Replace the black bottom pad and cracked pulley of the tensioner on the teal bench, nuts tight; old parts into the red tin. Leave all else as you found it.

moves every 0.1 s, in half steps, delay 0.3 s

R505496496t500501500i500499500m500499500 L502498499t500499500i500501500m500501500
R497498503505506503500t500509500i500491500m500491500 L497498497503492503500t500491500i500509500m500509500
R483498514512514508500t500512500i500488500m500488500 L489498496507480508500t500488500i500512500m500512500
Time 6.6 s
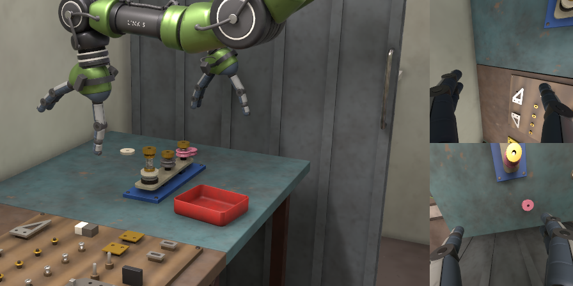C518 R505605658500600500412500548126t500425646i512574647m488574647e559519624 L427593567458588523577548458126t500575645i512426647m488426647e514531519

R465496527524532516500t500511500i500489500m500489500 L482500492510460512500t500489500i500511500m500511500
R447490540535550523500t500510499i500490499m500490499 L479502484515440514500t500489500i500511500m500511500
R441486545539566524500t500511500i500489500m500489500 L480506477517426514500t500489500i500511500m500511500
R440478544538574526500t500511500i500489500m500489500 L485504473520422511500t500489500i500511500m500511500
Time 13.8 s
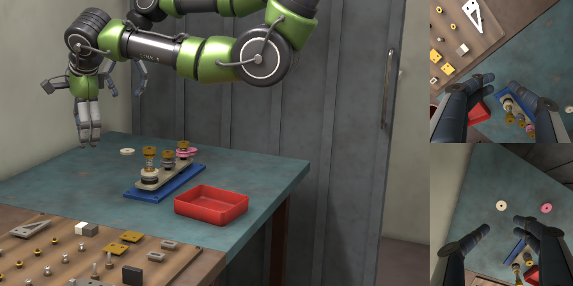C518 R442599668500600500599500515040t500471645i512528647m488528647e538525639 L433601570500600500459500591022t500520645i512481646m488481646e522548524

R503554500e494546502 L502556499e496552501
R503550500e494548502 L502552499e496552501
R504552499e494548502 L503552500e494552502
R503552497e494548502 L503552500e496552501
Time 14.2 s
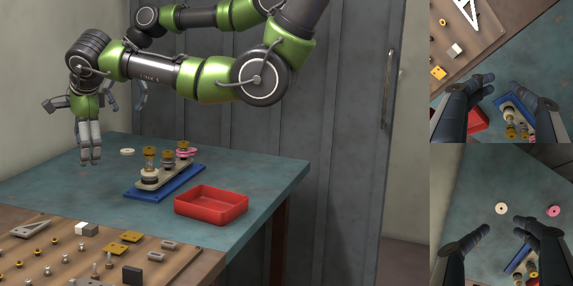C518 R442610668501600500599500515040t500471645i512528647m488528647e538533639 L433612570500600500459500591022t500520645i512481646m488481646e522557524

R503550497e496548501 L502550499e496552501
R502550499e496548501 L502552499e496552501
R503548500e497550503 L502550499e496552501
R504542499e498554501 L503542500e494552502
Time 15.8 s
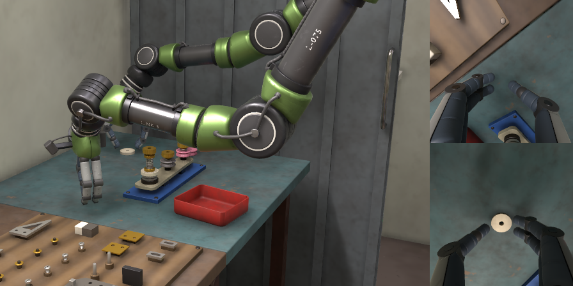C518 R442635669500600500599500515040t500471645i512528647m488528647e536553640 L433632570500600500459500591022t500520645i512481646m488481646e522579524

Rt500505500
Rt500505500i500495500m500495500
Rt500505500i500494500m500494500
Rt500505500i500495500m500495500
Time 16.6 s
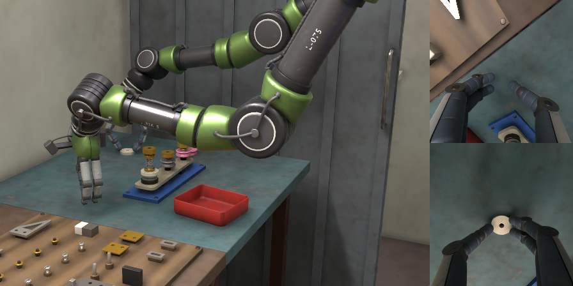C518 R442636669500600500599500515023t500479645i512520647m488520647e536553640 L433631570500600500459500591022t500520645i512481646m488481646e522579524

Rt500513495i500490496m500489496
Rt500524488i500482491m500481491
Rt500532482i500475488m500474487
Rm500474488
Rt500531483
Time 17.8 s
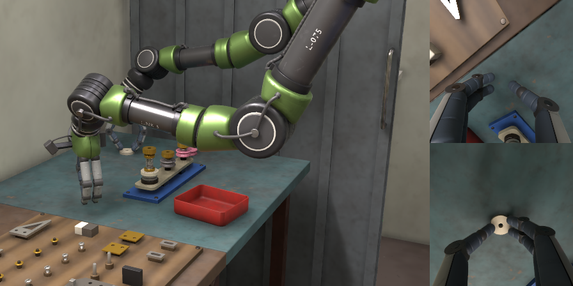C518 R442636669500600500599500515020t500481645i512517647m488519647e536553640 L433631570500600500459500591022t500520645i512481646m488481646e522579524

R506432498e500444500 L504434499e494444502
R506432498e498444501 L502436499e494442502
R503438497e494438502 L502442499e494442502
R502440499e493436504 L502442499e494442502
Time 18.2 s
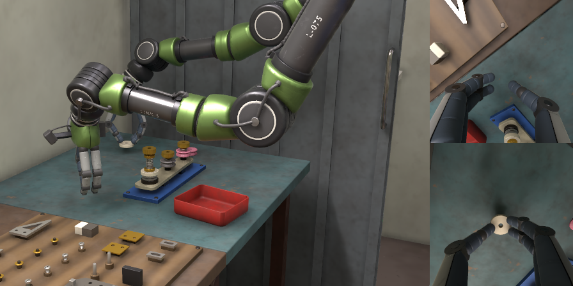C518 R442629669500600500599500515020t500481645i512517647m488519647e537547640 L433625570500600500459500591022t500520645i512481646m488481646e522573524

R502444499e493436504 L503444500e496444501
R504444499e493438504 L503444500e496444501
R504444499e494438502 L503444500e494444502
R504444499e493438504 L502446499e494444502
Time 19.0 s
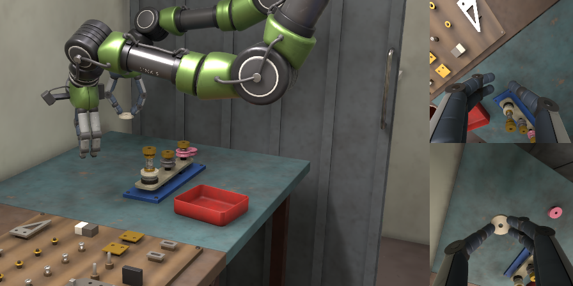C518 R442609669500600500599500515020t500481645i512517647m488519647e537529639 L433605570500600500459500591022t500520645i512481646m488481646e522554524

hold
R503496497
L503496500
hold
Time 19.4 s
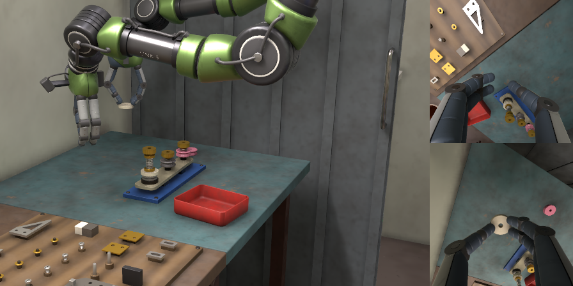C518 R442603669500600500599500515020t500481645i512517647m488519647e536520640 L433599570500600500459500591022t500520645i512481646m488481646e522546524

hold
R509478492500498500500
R518464482500496500500
R542462456497488500500
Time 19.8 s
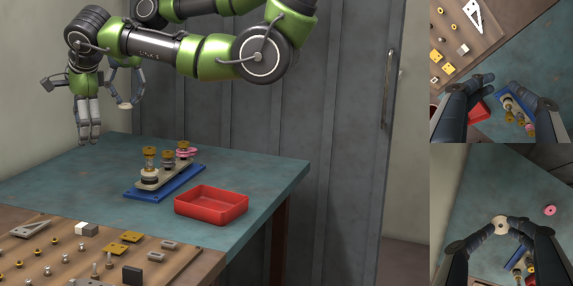C518 R442603669500600500599500515020t500481645i512517647m488519647e536520640 L433599570500600500459500591022t500520645i512481646m488481646e522546524

R564474430500480500500
R584492407500474500500
R592504395500472500500
R596516391499470498500
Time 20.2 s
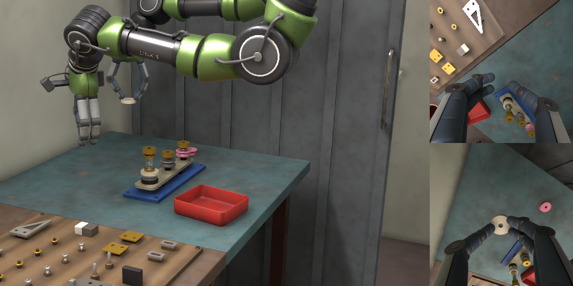C518 R446599665500600500598500519020t500481645i512517647m488519647e541527637 L433599570500600500459500591022t500520645i512481646m488481646e522546524

R595524390499470498500
R593532391499470498500
R592538392499470498500
R590546393499470498500
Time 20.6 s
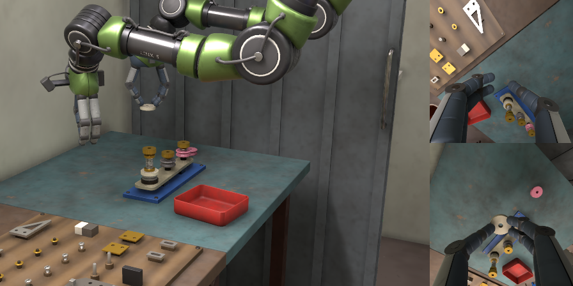C518 R460600647500600500594500535020t500481645i512517647m488519647e558542627 L434599570500600500459500591022t500520645i512481646m488481646e522546524

R589552398500470500500
R587562402500472500500
R581570407498474501500
R570580422497478500500
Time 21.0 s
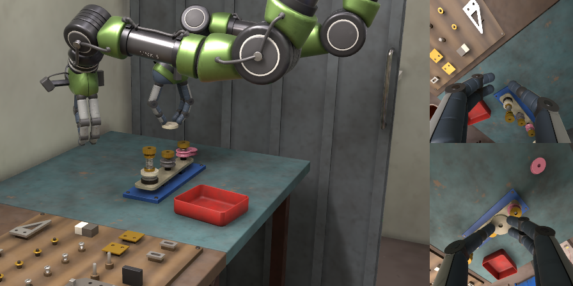C518 R476607629500600500586500551020t500481645i512517647m488519647e574550619 L433599570500600500459500591022t500520645i512481646m488481646e522546524

R554584438499482498500
R537586460
R522582476500494500500
R514568488
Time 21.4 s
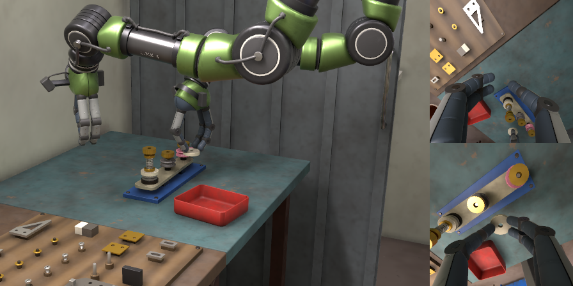C518 R488619613500600500578500563020t500481645i512517647m488519647e587554614 L434599570500600500459500591022t500520645i512481646m488481646e522546524

R506548495m500474488
R504526499t500522489i500483492m500482492
Rt500505497i500498498m500497497
R502502499t500492500i500509499m500508499
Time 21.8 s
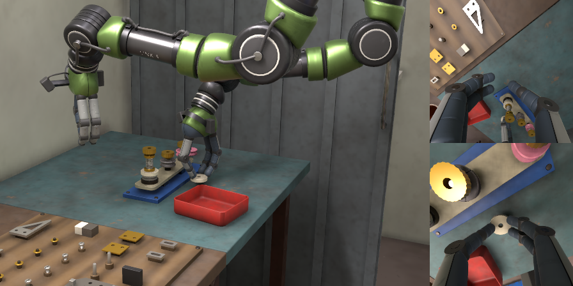C518 R492633609500600500575500566020t500481645i512517647m488519647e589554613 L433599570500600500459500591022t500520645i512481646m488481646e522546524

Rt500489501i500511500m500510500
Rt500488501m500510500
Rt500495500i500505500m500505500
Rt500499500m500501500
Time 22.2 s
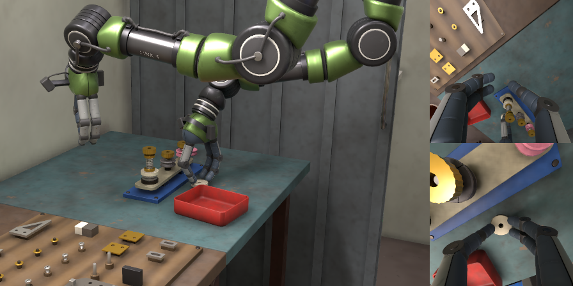C518 R492635609500600500575500566026t500478645i512521646m488522646e588554613 L433599570500600500459500591022t500520645i512481646m488481646e522546524

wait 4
R501500502
hold
hold
hold
R499464498
R492428494502502499500
R475396487503504497500
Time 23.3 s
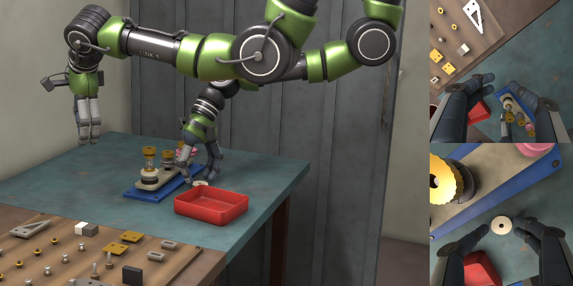C518 R492635609500600500575500566041t500471645i512528646m488528647e588554613 L433599570500600500459500591022t500520645i512481646m488481646e522546524

R459384477506508495500t500499500i500501500m500501500
R436386465508514491500
R417396455509518489500
R400416448511520485500
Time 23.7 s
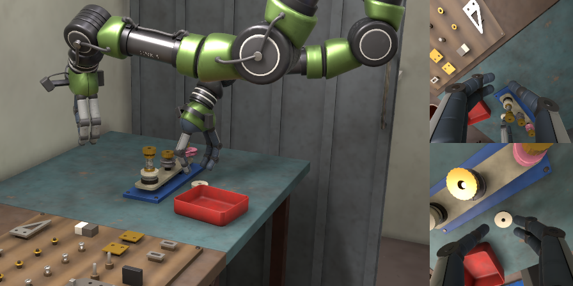C518 R490626608501600501576499565041t500471645i512528646m488528647e588554613 L433599570500600500459500591022t500520645i512481646m488481646e522546524

R393440446511520485500
R409474452510518487500
R435502464505514490500
R466512479503508495500
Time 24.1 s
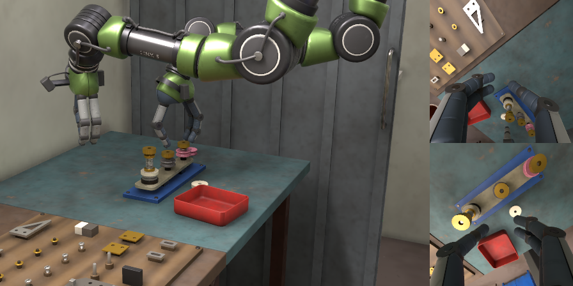C518 R475607601508599506582490557042t500470645i512529646m488529647e568548610 L433599570500600500459500591022t500520645i512481646m488481646e522546524

hold
hold
hold
hold
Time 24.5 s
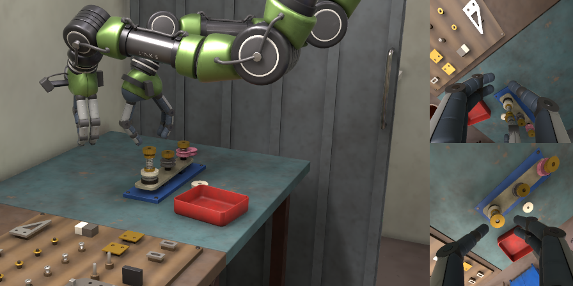C518 R464606595515598509585483550042t500470645i512529646m488529647e557543607 L433599570500600500459500591022t500520645i512481646m488481646e522546524

R501500502
R500508503
R497522503
R497532503
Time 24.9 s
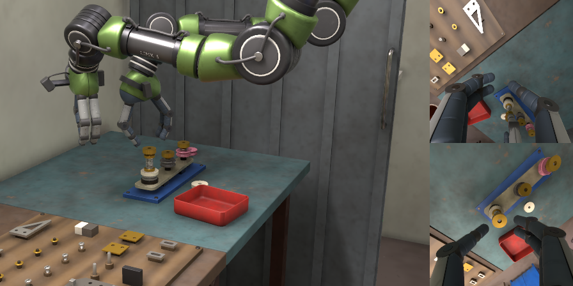C518 R464607595515598509585483550042t500470645i512529646m488529647e557542607 L434599570500600500459500591022t500520645i512481646m488481646e522546524

R500536503
R501530502
R504518502
hold
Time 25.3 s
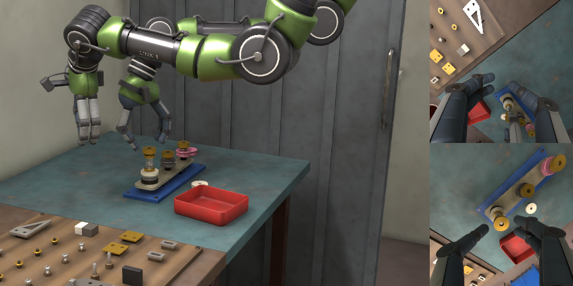C518 R463610595515598509585483550042t500470645i512529646m488529647e556542607 L433599570500600500459500591022t500520645i512481646m488481646e522546524

hold
Rt500508500i500492500m500492500
Rt500512500i500489500m500488500
Rt500512500i500489500m500488500
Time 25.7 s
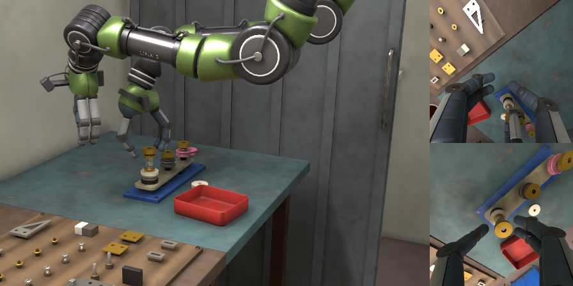C518 R463614595515598509585483550042t500470645i512529646m488529647e555542607 L433599570500600500459500591022t500520645i512481646m488481646e522546524

Rt500505499i500497500m500496499
Rt500516492i500489495m500486494
Rt500527484i500479490m500476489
R502498499t500529483i500478490m500474488
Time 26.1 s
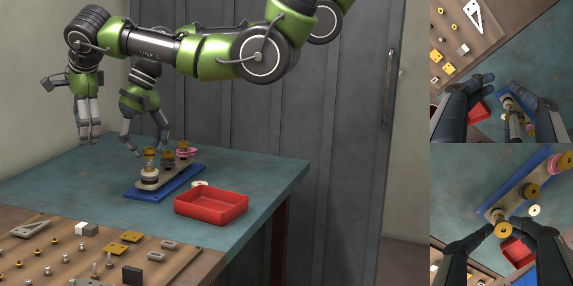C518 R463614595515598509585483550024t500480646i512520646m488521647e555542607 L433599570500600500459500591022t500520645i512481646m488481646e522546524

Rt500529484i500477491m500472488
Rt500528486
hold
Ri500478490
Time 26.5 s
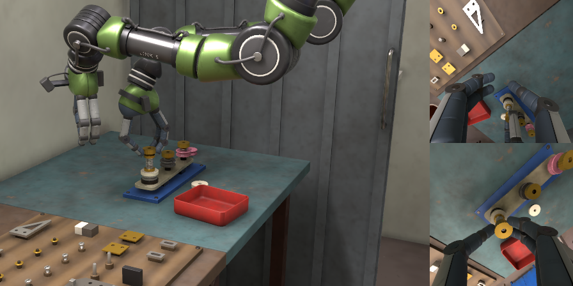C518 R463614595515598509585483550019t500483643i512517645m488520646e555542607 L433599570500600500459500591022t500520645i512481646m488481646e522546524

hold
R503496500500492500500
R504496499500452500500t500530483i500476489m500470486
R506496498500404500500
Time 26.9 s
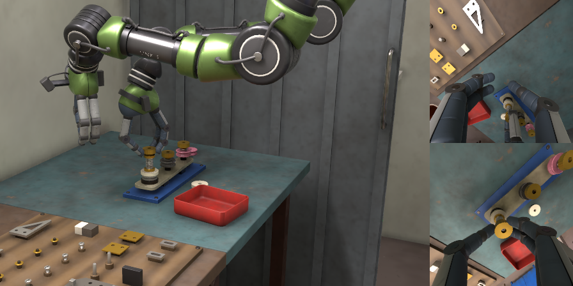C518 R463614595515598509585483550019t500483643i512517645m488520646e555542607 L433599570500600500459500591022t500520645i512481646m488481646e522546524

R507496496500368500500t500528485i500478490m500472487
R509496498500352500500t500532481i500475488m500469485
R510496499500348500500t500536478i500472486m500466483
R510496502499346498500t500539474i500469483m500463480
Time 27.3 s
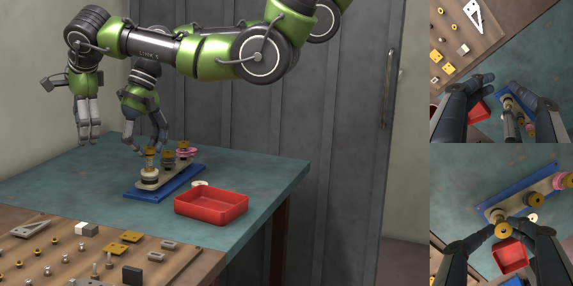C518 R463614595511598514564482574019t500483643i512516645m488520646e554541607 L433599570500600500459500591022t500520645i512481646m488481646e522546524

R511496504499346498500
R510496505499348498500
R509496508500348497500
R506496510500348497500
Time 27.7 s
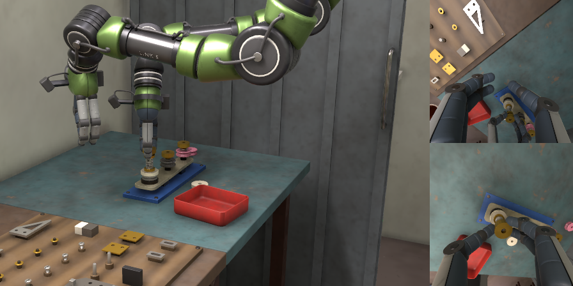C518 R464614594496598518482482597018t500483643i512516645m488520646e548537608 L433599570500600500459500591022t500520645i512481646m488481646e522546524

R505496512502348499500
R503496513502348499500
R500496513503348500500
R499496514503348500500
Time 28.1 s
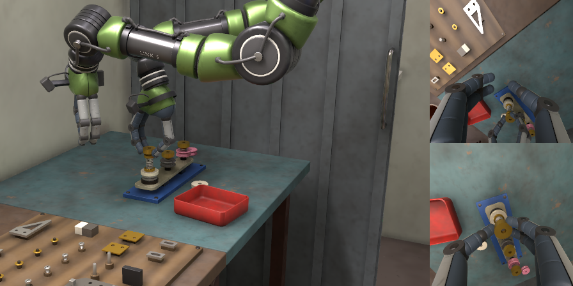C518 R464614594484598508413482547018t500483643i512515645m488519646e542532606 L433599570500600500459500591022t500520645i512481646m488481646e522546524

R496496514503348500500
R493496511503348500500
R492496509504348502500
R491496508503348503500
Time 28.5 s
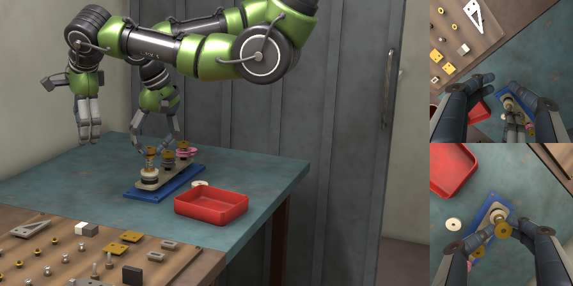C518 R465614595484598492409482462018t500483643i512516645m488519646e540530604 L434599570500600500459500591022t500520645i512481646m488481646e522546524

R490496506503346503500
R490496503503346503500
R489496502503346503500
R490496501501348504500
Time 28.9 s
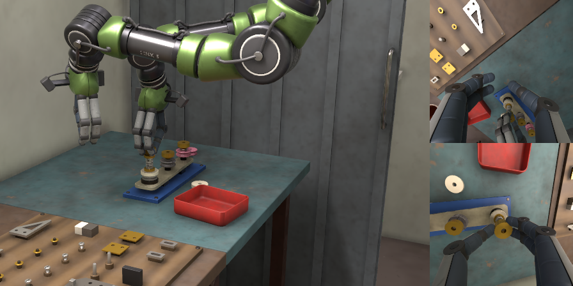C518 R465614596498598482483482403018t500483643i512516645m488520646e546535602 L434599570500600500459500591022t500520645i512481646m488481646e522546524

R492496497500348503500
R493496495500354503500t500530483i500476488m500471486
R493496495501386504500t500511496i500491497m500489497
R496496495500428506500t500499500i500501500m500501500
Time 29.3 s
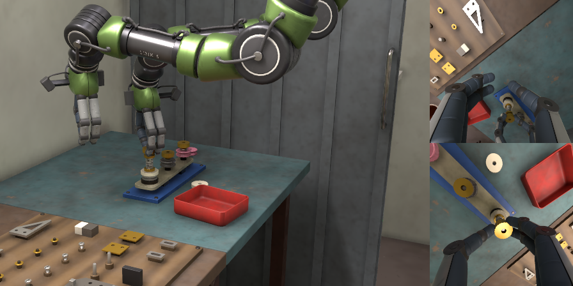C518 R464614596513598487565481427018t500483643i512516645m488520646e552540604 L433599570500600500459500591022t500520645i512481646m488481646e522546524

R497496497500464503500t500498500i500501500m500502500
Rt500497500i500502500m500502500
Rt500497500i500502500m500503500
R500498500498500501500t500493501i500507500m500504500
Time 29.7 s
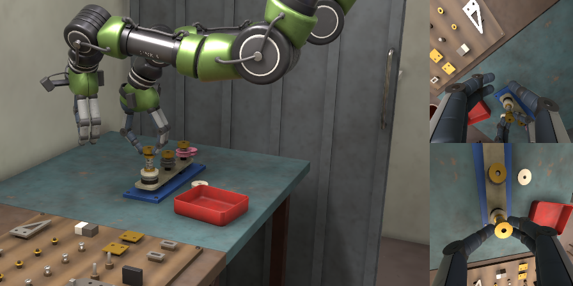C518 R463614596517598495593483468022t500481643i512519646m488522647e555541605 L433599570500600500459500591022t500520645i512481646m488481646e522546524

Ri500507500
Rt500495502i500507500
R504498502500528500500i500503500
R507498502500574500500i500500501
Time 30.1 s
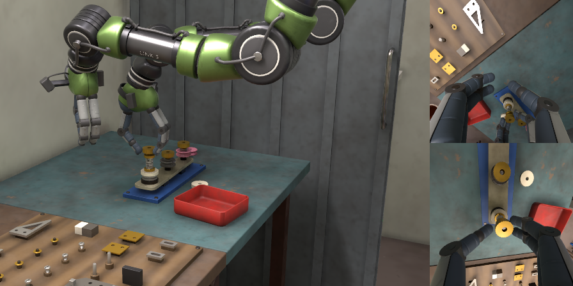C518 R463614596517598495594483472032t500476644i512524646m488526647e555541605 L433599570500600500459500591022t500520645i512481646m488481646e522546524

R508498503500618500500i500499500
R507498505500642500500i500499500
R505498503501650502500
R505498503501652502500
